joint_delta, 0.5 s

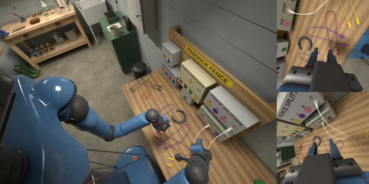R joints -9 5 132 13 -96 31, 523 -98 299, 59 32 -74, -12 -87 -47, 42. L joints -17 -3 126 4 -103 -61, 439 93 184, 31 -16 -94, -94 -21 -28, 34. Torso joints 803. Base. Camera 277 -117 1024, 12 55 -83, 89 -42 -15

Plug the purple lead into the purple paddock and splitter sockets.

R557284587692524829500 L421523406508469103500 B500500500
